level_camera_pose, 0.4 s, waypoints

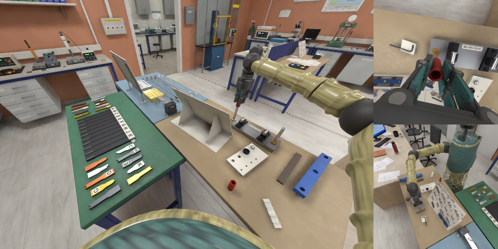R 348 416 724, 0 100 0, 50 0 -86, 23. Base. Camera 612, 0 65 76, 100 0 0
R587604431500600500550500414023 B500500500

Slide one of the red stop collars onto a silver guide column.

R587618431500600500550500414000
